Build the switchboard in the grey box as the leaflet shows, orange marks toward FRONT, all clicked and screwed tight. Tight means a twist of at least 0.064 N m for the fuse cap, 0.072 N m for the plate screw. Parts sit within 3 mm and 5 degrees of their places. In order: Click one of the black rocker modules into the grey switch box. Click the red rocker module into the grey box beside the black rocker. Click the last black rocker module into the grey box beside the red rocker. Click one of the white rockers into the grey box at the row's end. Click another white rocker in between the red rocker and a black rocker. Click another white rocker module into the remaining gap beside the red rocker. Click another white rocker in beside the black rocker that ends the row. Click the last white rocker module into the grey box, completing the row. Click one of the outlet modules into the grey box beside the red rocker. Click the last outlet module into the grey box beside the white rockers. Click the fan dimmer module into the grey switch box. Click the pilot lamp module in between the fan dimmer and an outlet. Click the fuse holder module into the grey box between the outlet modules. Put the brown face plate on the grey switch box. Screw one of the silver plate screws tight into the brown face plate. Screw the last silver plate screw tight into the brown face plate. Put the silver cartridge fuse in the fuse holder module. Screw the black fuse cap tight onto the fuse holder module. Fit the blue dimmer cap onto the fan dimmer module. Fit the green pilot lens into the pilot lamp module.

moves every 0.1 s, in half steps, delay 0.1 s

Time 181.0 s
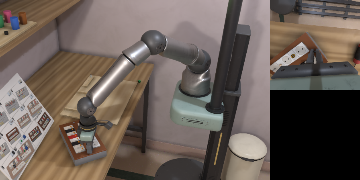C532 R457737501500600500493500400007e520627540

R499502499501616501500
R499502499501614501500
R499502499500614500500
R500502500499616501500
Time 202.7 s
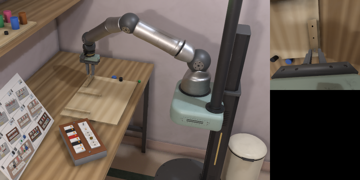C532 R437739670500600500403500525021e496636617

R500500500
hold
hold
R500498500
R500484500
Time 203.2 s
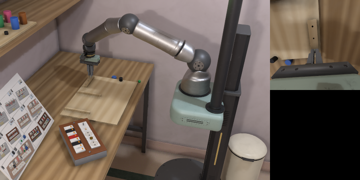C532 R437739670500600500403500525005e496636617

R500464497
R502444482500498500500
R506434459500496500500
R510446423
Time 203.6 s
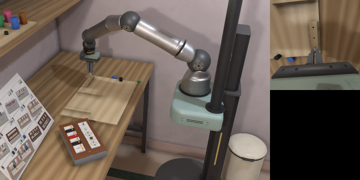C532 R437734670499600500403499524005e497632615

R514466392499496499500
R515482375
R516494373501496499500
R516500373501494499500
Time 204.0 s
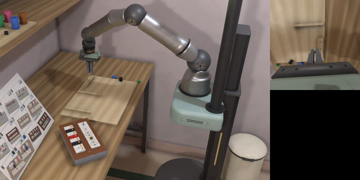C532 R440723647499600500402499521005e503619601

R516500373
R516500373499496499500e527478429
R516500373499494499500e528482430
R516500373500494500500e531484433
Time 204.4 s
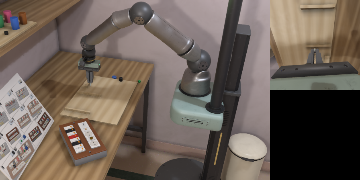C532 R443723619500600500402500518005e509612584

R518500375500496500500e532486438
R516500373500496500500e531490439
R515500375500494500500e529494440
R516500373499494499500e529498443
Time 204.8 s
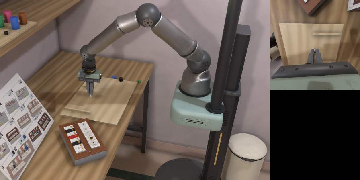C532 R447723591500600501401500514005e516609570

R516502373499494499500e529502443
R516502373
R516500373499496501500
R516500373499496501500
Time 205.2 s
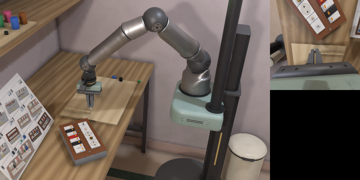C532 R451724562500600500401500510005e522610557

R516500373500496500500
R516504376500496500500
R514510386
R512516416500498500500
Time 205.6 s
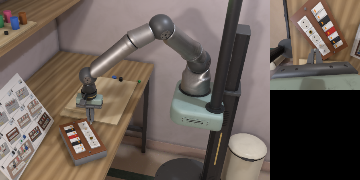C532 R454724535500600500400500507005e528613545

R506520448500496500500
R502514476
hold
hold
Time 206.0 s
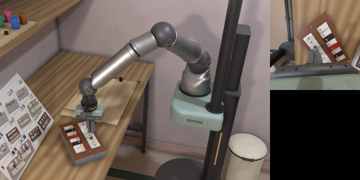C532 R456727521500600501400500505005e529618540

hold
R499502501
R497504503
R499508501
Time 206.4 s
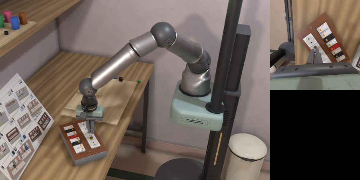C532 R456728521500600500400500505005e529618540

R500510500
R500514500
R500516500
R500520503500502500500
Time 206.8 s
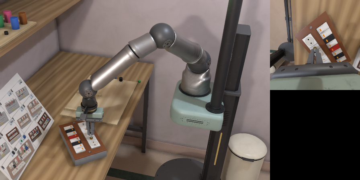C532 R456729521500600500400500505005e528619539

R499518501
R499518501500500500500
R500516500
R500510500
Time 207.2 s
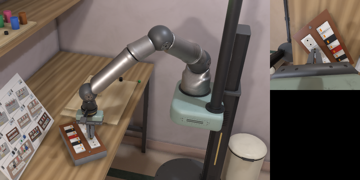C532 R455734521500600500400500506005e526621539

hold
hold
hold
R500500500500500500510
hold
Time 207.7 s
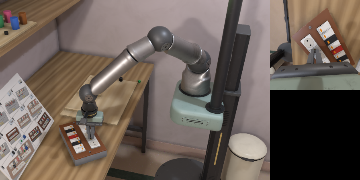C532 R456735521500600500400500506005e526622538

hold
hold
R500494500
R500482500
R504474519500494500500
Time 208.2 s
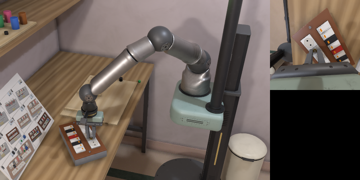C532 R456735522500600500400500506015e526622539

R509472551500484500500
R515476584500478500500
R520486607500476500500
R524494620500476500520
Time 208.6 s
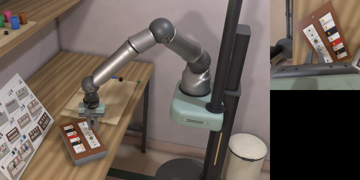C532 R457729532500600500400500495015e527614545

R522498624500474500500e496462561
R524500623501470499500
R522500621501468499500
R524498623500466500500
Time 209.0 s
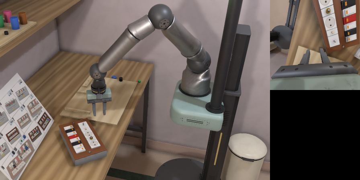C532 R463728559499600500403499475035e526605559

R524500623500464500500
R522500621501462499500
R522500624501462499500
R524500623500464500500
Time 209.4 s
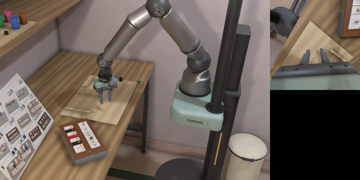C532 R468728586499600500414499449035e525600576

R524500623500464500500
R522498624501462499500
R522500624501462499500
R524500623500464500500
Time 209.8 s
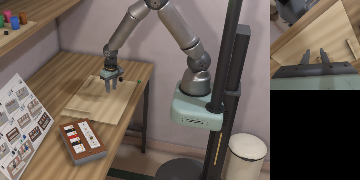C532 R473728613500600500432500427035e524597594

R524500623500466500500
R522500624500468500500
R522502624500472500500
R522510618500472500500
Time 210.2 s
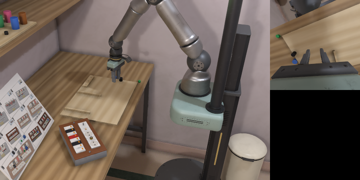C532 R478728641500600500453500412035e525598611

R521524611501472501500
R515536587503476500500
R508540550501480499500
R503532521500488500500
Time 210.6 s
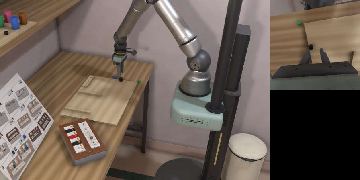C532 R482732663500600500470500405035e525603627

hold
R500502500
hold
hold
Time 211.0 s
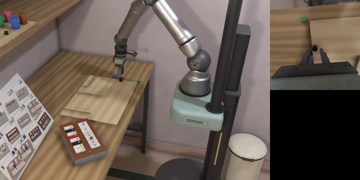C532 R483737667500600500477500403035e523606631

R500516500500498500500
R500530500
R501534501
R503530500
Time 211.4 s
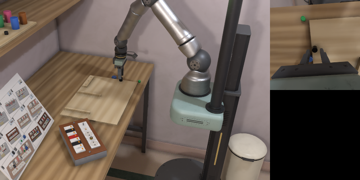C532 R483740667500600500478500402035e522608632

R500518500
R499506499500500500465
hold
hold
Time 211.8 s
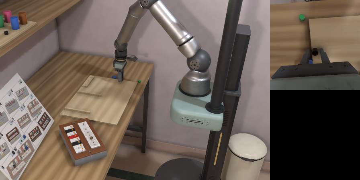C532 R483745667500600500478500402033e520610634

hold
R500498500
R500488500
R500474497500496500500
R499450487500478500500e521468473
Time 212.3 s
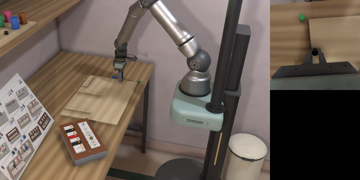C532 R483743667500600500478500402021e521610633

R496430469500456500500e534454463
R487434433501438499500e537452458
R481452400501428499500e530458453
R476472380500424500500e516470453
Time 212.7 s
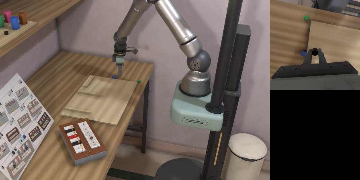C532 R482731659500600500508500400021e527601626

R477490375499426499500
R477500375499424499500
R477500375500420500500
R477498375500416500500
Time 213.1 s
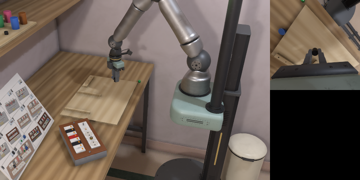C532 R476727632500600500562500422021e529596616

R477500372500414500500
R477502372499414501500
R477500375497414500500
R477500375499414499500
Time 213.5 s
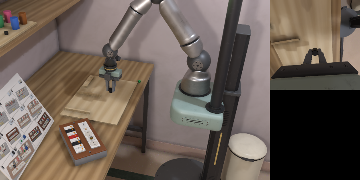C532 R471727604500600501597500476021e526596608

R477500375500414500500
R477502375500416500500
R477500375500418500500
R477500375499420501500
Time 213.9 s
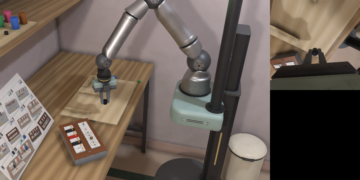C532 R466727576500600501591500541021e520601601

R477500375499424501500
R477500375500430500500
R478502373500436500500
R478506379499444501500
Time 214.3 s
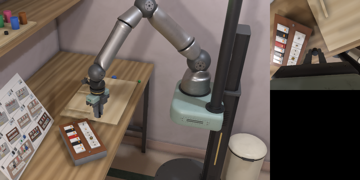C532 R461727548500600501553499585021e511608593

R479510389499452501500
R485516416500456500500
R491520449500462500500
R495512477497476500500
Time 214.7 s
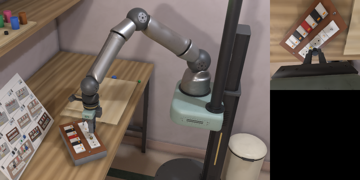C532 R456729524500600501516499599021e504620582

R499504493
hold
hold
R499506501
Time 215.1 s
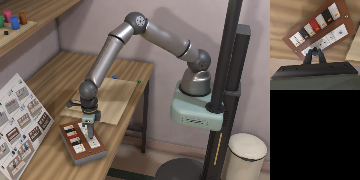C532 R456731521500600500505500600021e502622581

R499514501501502501500
R499516501
R500512500
hold
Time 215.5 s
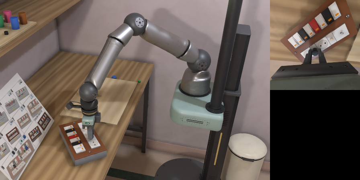C532 R456733522500600500506500600021e502623580

hold
hold
R499502499500528500500
R499504499500560500500
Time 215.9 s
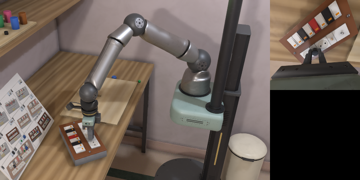C532 R456734522500600500509500600021e501624580

R500504497500586500500e518486470
R500504497499604501500
R500504497499610501500
R499504499500612500500
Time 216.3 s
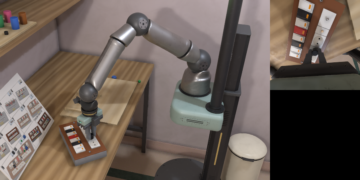C532 R456734522500600500570500571021e505621574

R499504499500614500500
R500504497500614500500
R500504497500612500500
R500504497499612501500
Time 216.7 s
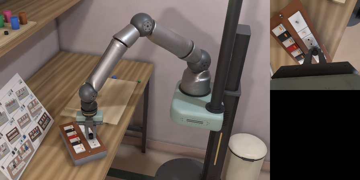C532 R456734522500600500600500494021e509619567

R500504497499612501500
R500504497500614500500
R500504497500614500500
R500504497500614500500
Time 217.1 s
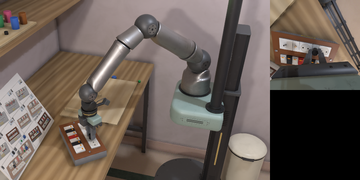C532 R456734522500600500560500420021e513618560

R500504497500614500500
R500504497500612500500
R500504497499612501500
R500504497499612501500
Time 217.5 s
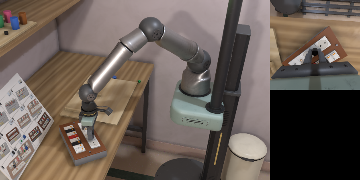C532 R456734522500600500479500402021e518618552

R500504497500612500500
R500504497500614500500
R500504497500614500500e524514458
R500504497500614500500
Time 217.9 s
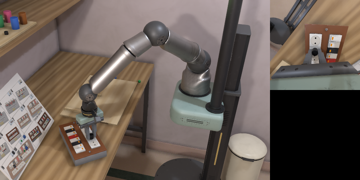C532 R456734522500600500412500452021e522619545

R500504497501612501500
R500504497500612503500
R500504497499614501500
R500504497500614500500
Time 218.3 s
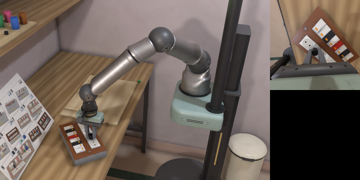C532 R456734522500600500406500535021e527622537

R500504497500612500500
R500504497499608501500
R500504497500584500500
R500504497500556500500
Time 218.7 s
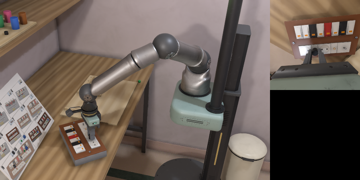C532 R456734522500600500462500592021e531626531

R499504499500528500500
R499504499500508500500
hold
hold
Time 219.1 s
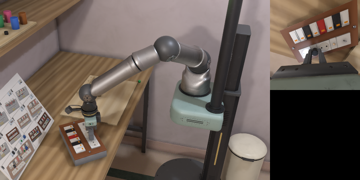C532 R456734522500600501479499598021e532628529

R500504497499500501510
R500504497499500501509
hold
hold
R499498501500486500500
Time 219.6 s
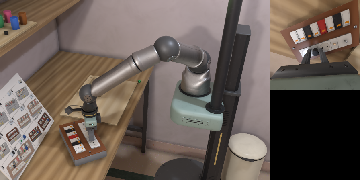C532 R456735521500600500479500598030e532628529

R500496500500458500500
R500496500500428500500
R500498500500404500500
R499498501500390500500e485484525
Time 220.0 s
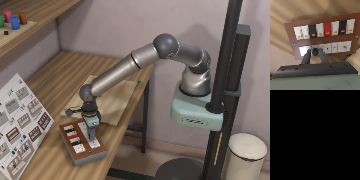C532 R456734521500600500450500587030e531626531

R500500500500386500500
R501500499501388499500
R499500501501388499500
R500500500500386500500
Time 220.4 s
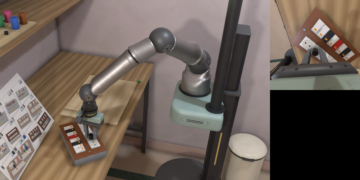C532 R456734521500600500405500530030e527622537

R500500500499386499500
R500500500499388499500
R500498500500388500500
R501498501500388500500
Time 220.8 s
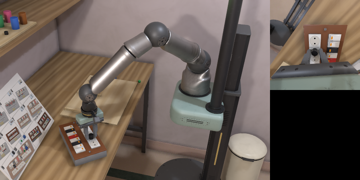C532 R455734521500600500416500446030e522619545

R500500500500388500500
R499502501500388500500
R500500500500388500500
R500500500500386500500
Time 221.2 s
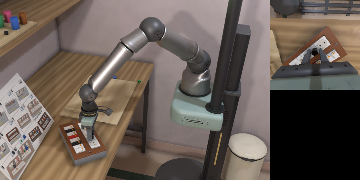C532 R456734521500600500497500400030e518618553

R500500500501388499500
R500500500501388499500
R500500500500388500500
R500500500499388499500
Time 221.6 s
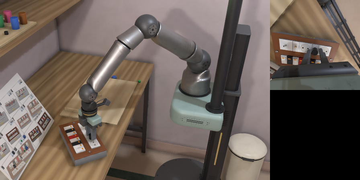C532 R455734521500600501574501433030e513618560

R500500500499386499500
R500500500500388500500e483506526
R500500500500388500500
R501502499500386500500
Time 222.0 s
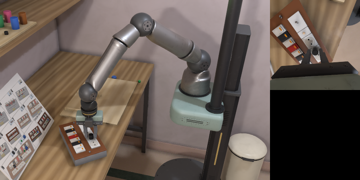C532 R455734521500600500599500513030e509619568

R499502501500388500500
R500500500500388500500
R500500500500386500500
R501500501500386500500
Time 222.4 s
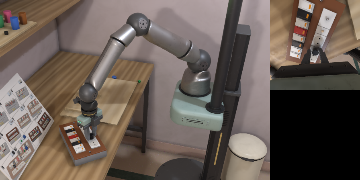C532 R455734521500600500554500584030e504622575

R500500500500388500500
R500500500500388500500
R500500500499386499500
R500500500500402500500
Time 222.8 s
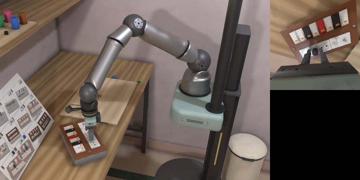C532 R456734521500600501481499598030e500625582

R499500499500430500500
R501502499500460500471
R500502500500484500500
hold
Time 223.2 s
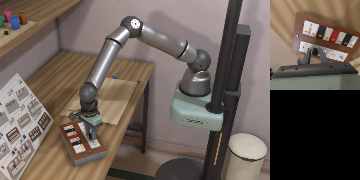C532 R455734521500600500424499565021e498629586

hold
R500500500500516500500
R500502500500544500500
R500502500500574500500
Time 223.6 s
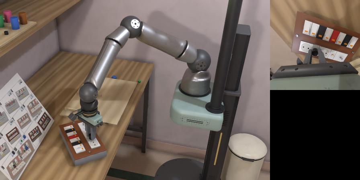C532 R455734521500600500426500568021e498628586

R501504499500596500500
R501504499500608500500
R501504499500612500500
R501504499500614500500
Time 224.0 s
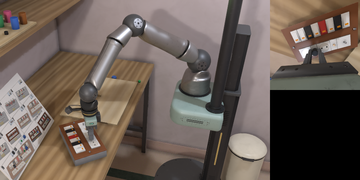C532 R455734521499600500485500599020e501625581

R501504499500614500500
R503504497499614499500
R503504497499612499500
R502504496499612499500
